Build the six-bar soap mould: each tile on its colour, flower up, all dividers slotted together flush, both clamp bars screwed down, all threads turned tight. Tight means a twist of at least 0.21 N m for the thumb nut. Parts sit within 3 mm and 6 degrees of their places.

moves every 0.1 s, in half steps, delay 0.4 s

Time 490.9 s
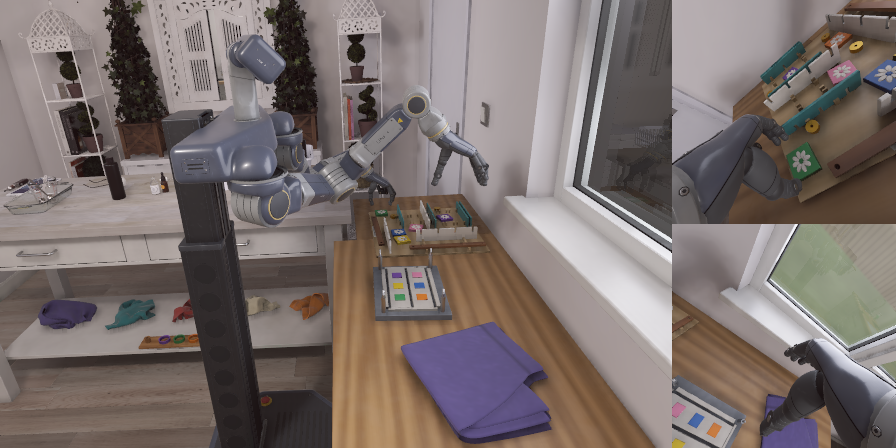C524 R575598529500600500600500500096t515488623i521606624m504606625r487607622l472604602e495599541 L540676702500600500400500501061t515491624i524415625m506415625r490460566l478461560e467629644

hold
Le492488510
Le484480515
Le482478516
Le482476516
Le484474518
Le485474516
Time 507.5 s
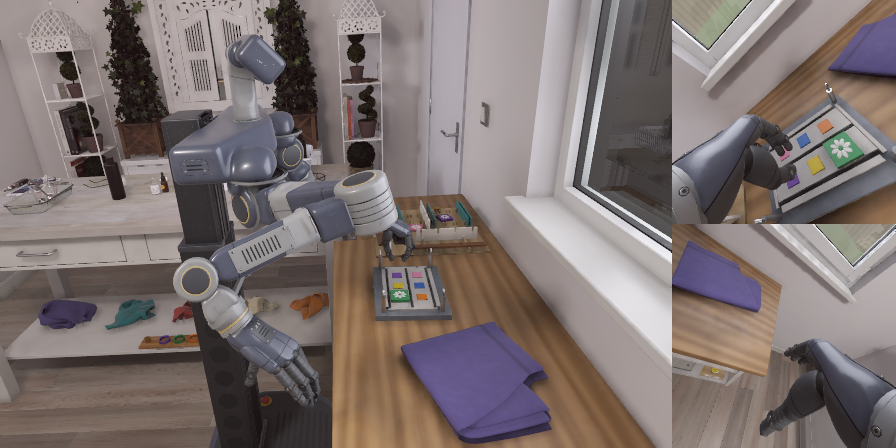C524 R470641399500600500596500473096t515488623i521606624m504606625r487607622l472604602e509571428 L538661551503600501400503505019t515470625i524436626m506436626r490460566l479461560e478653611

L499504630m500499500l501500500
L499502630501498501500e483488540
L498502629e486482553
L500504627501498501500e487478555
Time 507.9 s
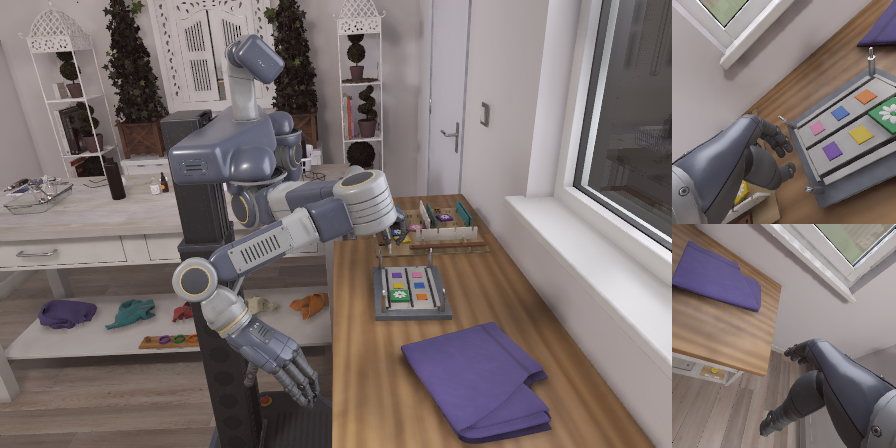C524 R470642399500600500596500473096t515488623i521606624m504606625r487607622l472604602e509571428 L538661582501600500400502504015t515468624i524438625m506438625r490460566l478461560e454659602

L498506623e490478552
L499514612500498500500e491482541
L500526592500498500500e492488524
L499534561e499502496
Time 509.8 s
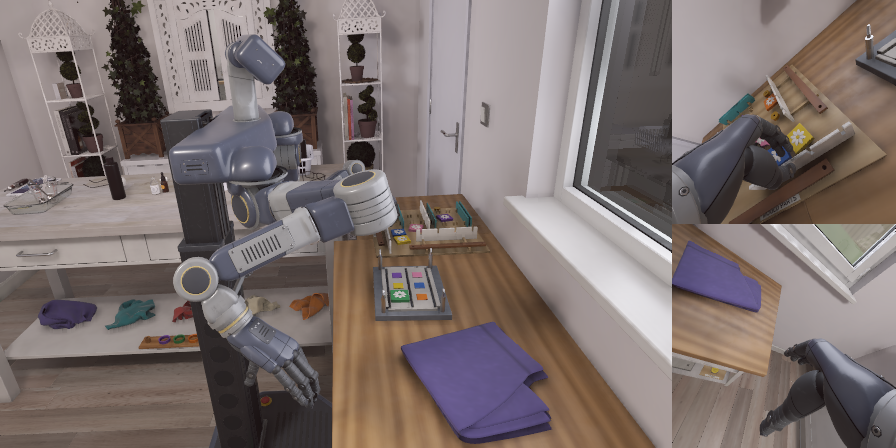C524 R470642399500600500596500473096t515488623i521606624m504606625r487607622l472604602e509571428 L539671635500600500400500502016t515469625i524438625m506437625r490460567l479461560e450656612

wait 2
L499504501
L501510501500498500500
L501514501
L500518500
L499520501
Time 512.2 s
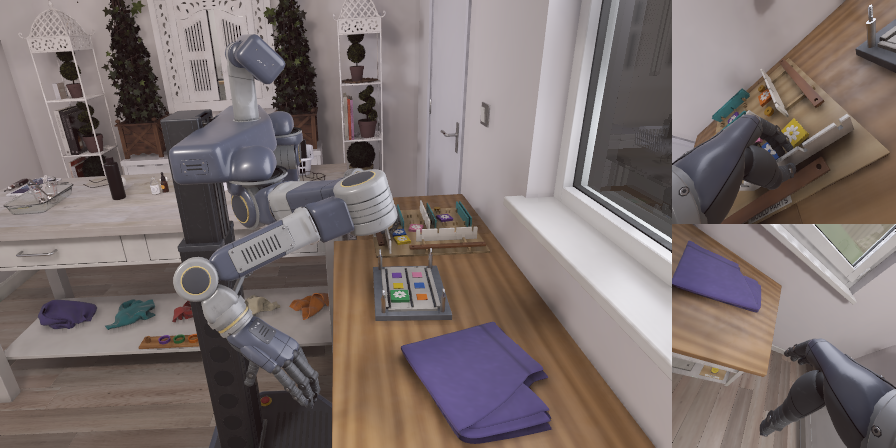C524 R470642399500600500596500473096t515488623i521606624m504606625r487607622l472604602e509571428 L539679635500600500400500501011t515466625i524440626m506440625r490460567l479461560e451658606

Lt500493497i499504498m500502498r500500499
Lt501484494i498507497m499505497r500500497l500500498
Lt502476491i498510496m499507495l500500497
Lt503477491i497511496m499509495r500500497
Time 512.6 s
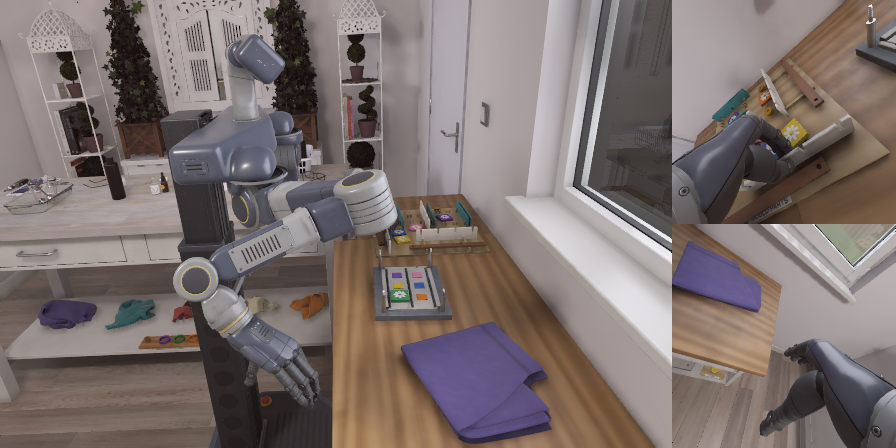C524 R470642399500600500596500473096t515488623i521606624m504606625r487607622l472604602e509571428 L539679635500600500400500501003t515463625i525445626m507444626r490460567l479461560e451658606

Lr500500497l501500497
Lr500500497
Lm499510495r500500497l501499498
Lr500500497l500500498
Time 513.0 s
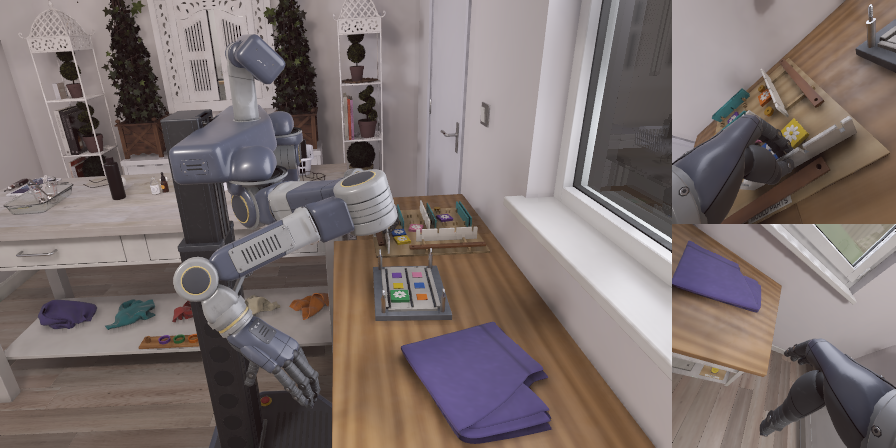C524 R470642399500600500596500473096t515488623i521606624m504606625r487607622l472604602e509571428 L539679635500600500400500501001t515461624i524446626m506445625r490460564l479461558e451658606

hold
L497496500r500499497l500500498
L497490500
L499478501
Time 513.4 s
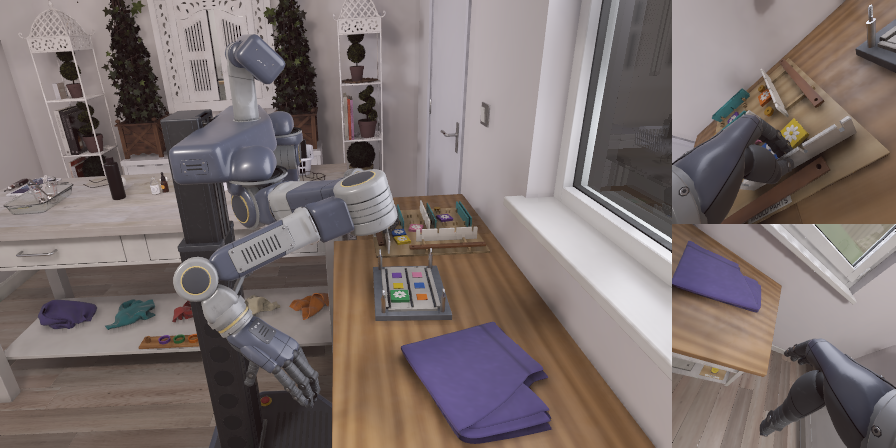C524 R470641399500600500596500473096t515488623i521606624m504606625r487607622l472604602e509571428 L539679635500600500400500501001t515461624i523446626m506445625r491460560l479460555e451658606

L500464500i498512495r499499499l500499499
L506442492
L514416477
L531412453499500499500i497511495r500499499l500499499
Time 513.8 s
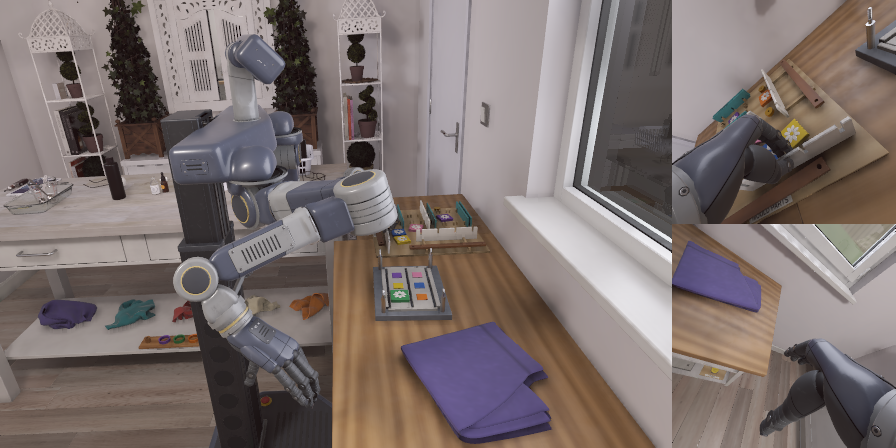C524 R470642399500600500596500473096t515488623i521606624m504606625r487607622l472604602e509571428 L539677635500600500400500501001t515461624i523446626m506445625r491459558l479460552e451658606

L549430429
L559456411
L564478401500502497500e557482521
L567490398e560482513
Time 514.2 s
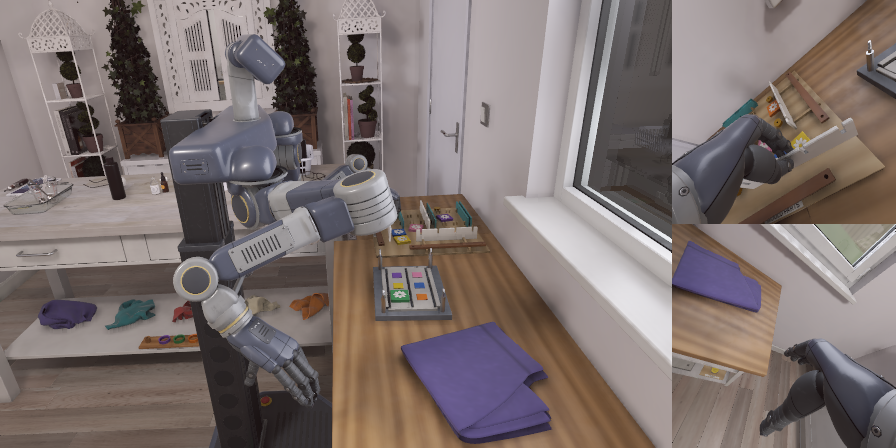C524 R470641399500600500596500473096t515488623i521606624m504606625r487607622l472604602e509571428 L542663632500600500400500500000t515461624i524446626m506445625r490459557l479459552e454655614

L566492400500500497500e568482503
L566494400499500496500e575480496
L567494398e580476490
L567492398500502497500e584470483
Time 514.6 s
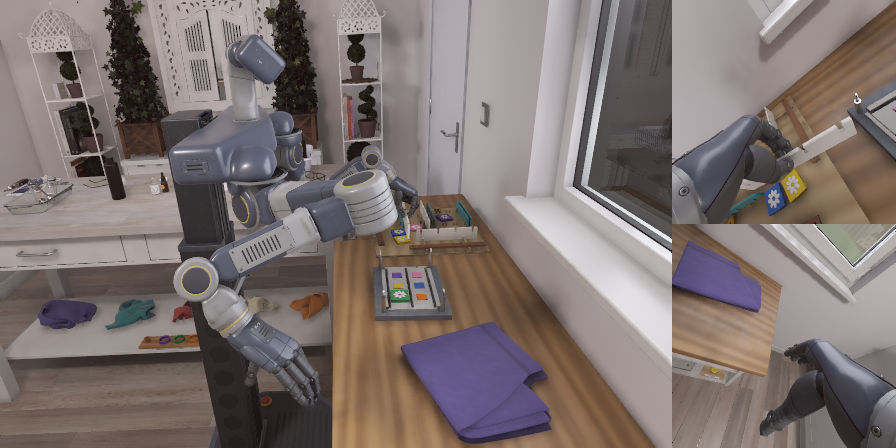C524 R470642399500600500596500473096t515488623i521606624m504606625r487607622l472604602e509571428 L556655611501600500400501502001t515461624i524446626m506445625r490458556l478458551e466650622

L566492400500502497500e585468474
L566494400499500496500e582468466
L566496400499500496500e579464456
L564510404e566470451
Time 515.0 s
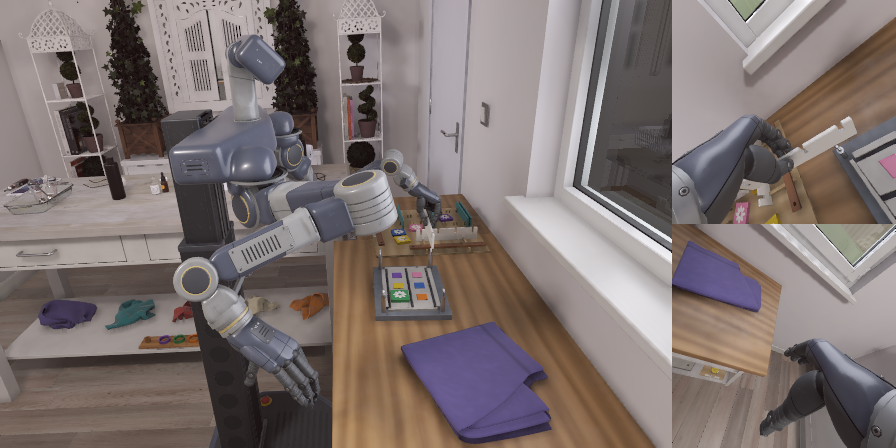C524 R470641399500600500596500473096t515488623i521606624m504606625r487607622l472604602e509571428 L571653589502600500400502502001t515461624i524446626m506445625r490458556l478458551e483645622

L558538412500502497500e549482447
L546564431e525498453
L527580459499500496500e502512466
L512580481e488520481
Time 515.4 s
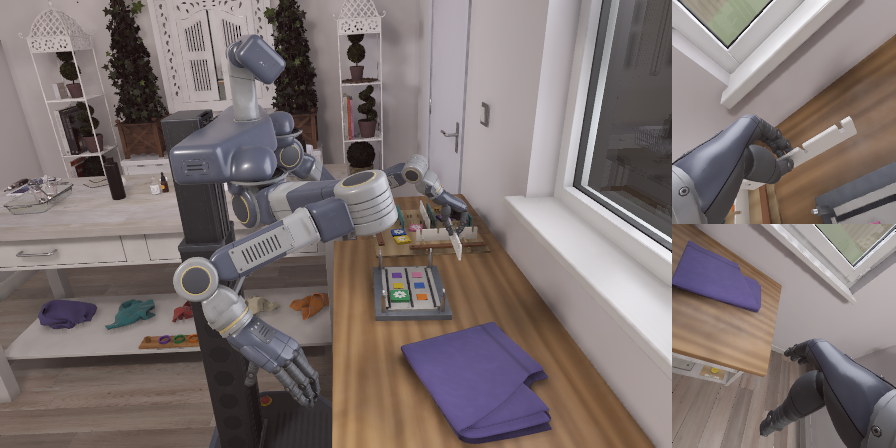C524 R470641399500600500596500473096t515488623i521606624m504606625r487607622l472604602e509571428 L586653566504600500400504502001t515461624i524446626m506445625r490458556l478458551e501637614

L502566496
L499544501
L497522503
L497508503
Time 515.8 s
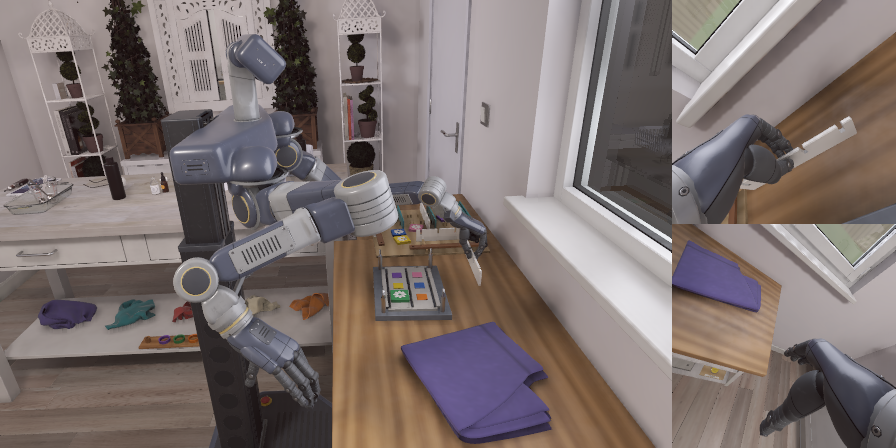C524 R470642399500600500596500473096t515488623i521606624m504606625r487607622l472604602e509571428 L595667552505600500400505503001t515461624i524446626m506445625r490458556l478458551e508636604

hold
hold
hold
hold
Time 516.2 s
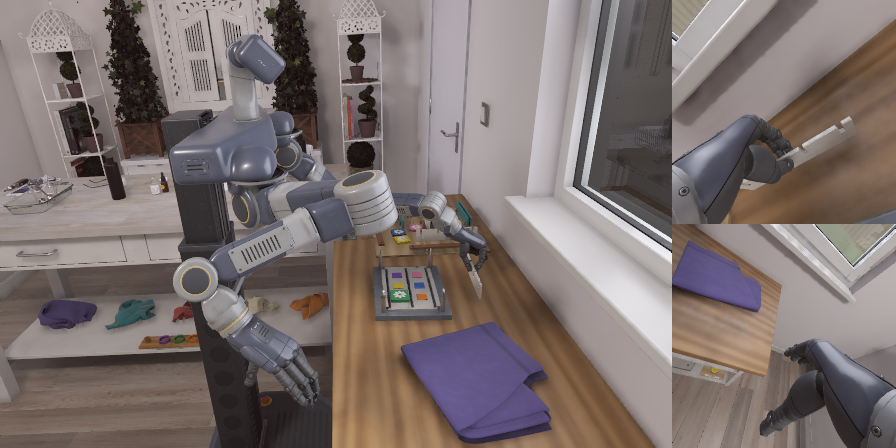C524 R470642399500600500596500473096t515488623i521606624m504606625r487607622l472604602e509571428 L595676552506600500400506503001t515461624i524446626m506445625r490458556l478458551e506639602

L498498504
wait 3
L500500503
L501502504
L501504504
L500508503
L500510503
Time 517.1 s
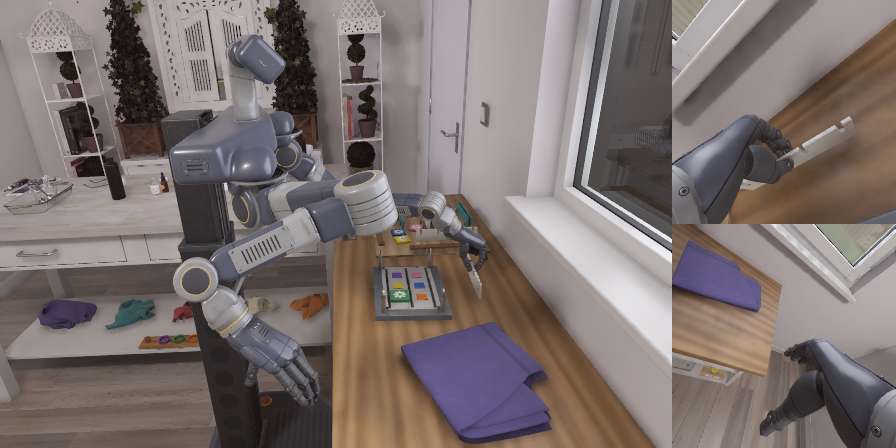C524 R470642399500600500596500473096t515488623i521606624m504606625r487607622l472604602e509571428 L596676552506600500400506503001t515461624i524446626m506445625r490458556l478458551e506639603

L499510501
L499510501
L496510501
L496508501
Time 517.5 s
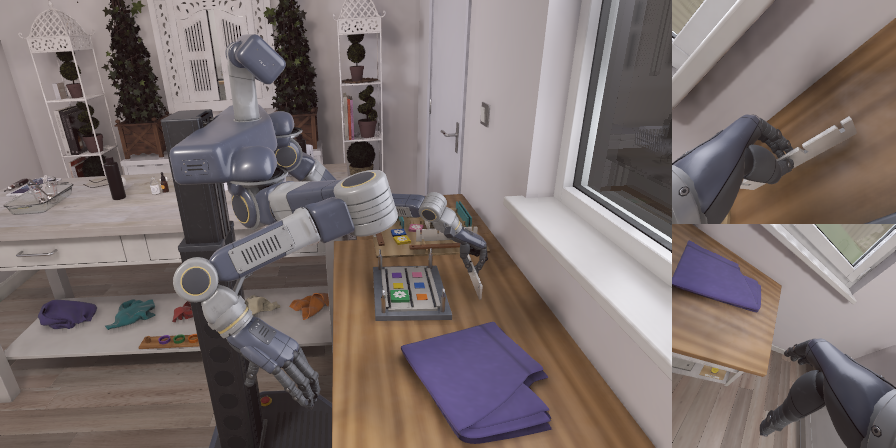C524 R470642399500600500596500473096t515488623i521606624m504606625r487607622l472604602e509571428 L596677553506600500400506503001t515461624i524446626m506445625r490458556l478458551e505639603

L499504501
L500502503
hold
hold
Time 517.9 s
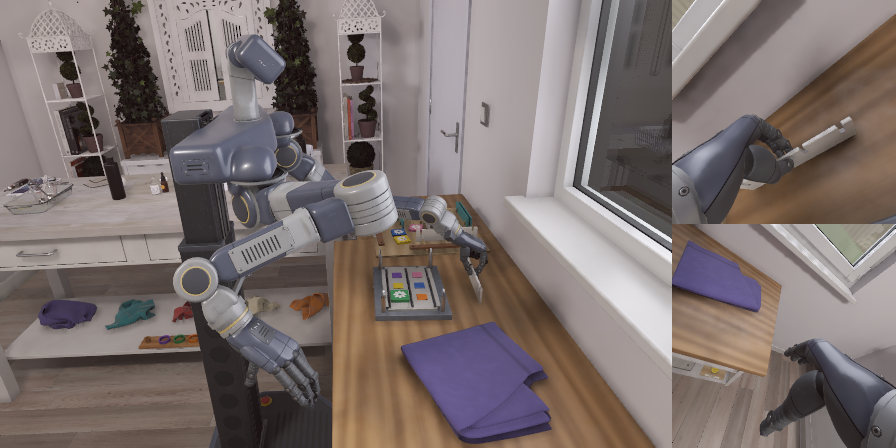C524 R470642399500600500596500473096t515488623i521606624m504606625r487607622l472604602e509571428 L596680553506600500400506503001t515461624i524446626m506445625r490458556l478458551e505640602

Lt503480492i498510496r500499500
Lt501490497i499505498m500505497
L497496500t500501500i500499500m500499500r500501500
Lt500502500i500498500m500498500r500501500
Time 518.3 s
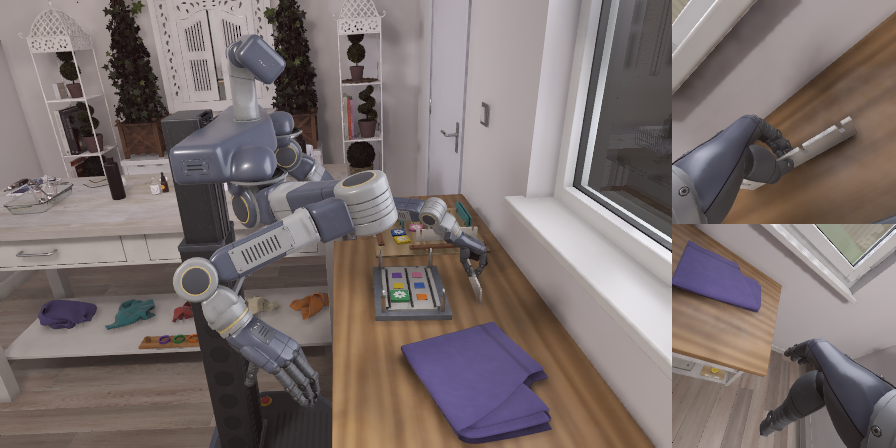C524 R470642399500600500596500473096t515488623i521606624m504606625r487607622l472604602e509571428 L596681553506600500400506503001t515461624i524446626m506445625r490458556l478458551e505640602

L499494501t500503500i500497500m500497500
L500492503t500503500i500496500m500497500
L499488501t500505500i500494500m500495500r500501502l500501501
L497482503r500501504l500501503
L497474503l501503504
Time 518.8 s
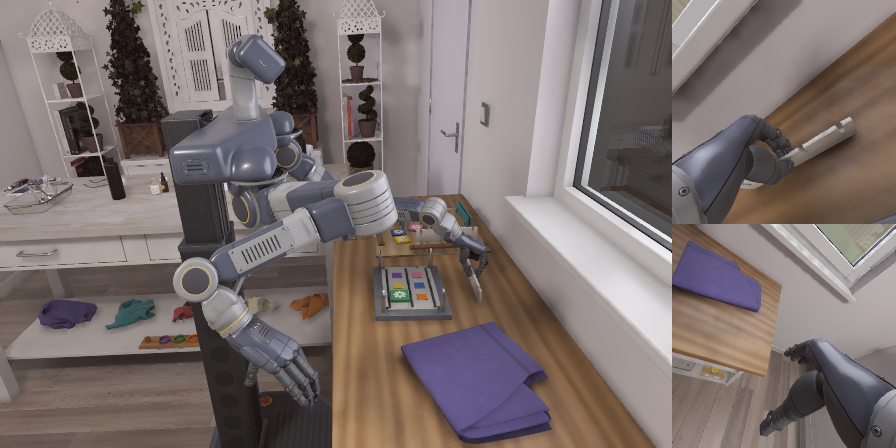C524 R470642399500600500596500473096t515488623i521606624m504606625r487607622l472604602e509571428 L596680553506600500400506503005t514463625i524444626m506443626r490458556l478458551e505640602

L499470501t501501500r500501506l501501505
L499472501
L499480501r500500504l500500503
L499488501r500500502
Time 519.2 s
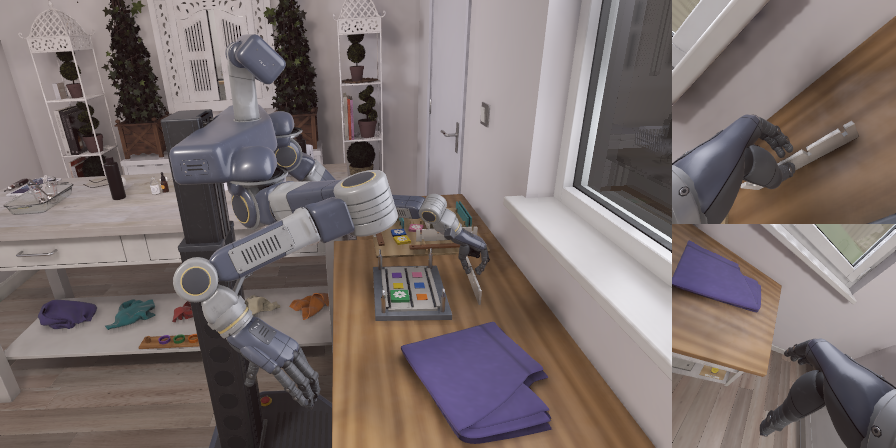C524 R470642399500600500596500473096t515488623i521606624m504606625r487607622l472604602e509571428 L596677553506600500400506503015t514468625i524438626m506438625r490459559l478460553e505640602

Lr500500502l500500502
hold
hold
L497480506t500508500i500492500m500492500
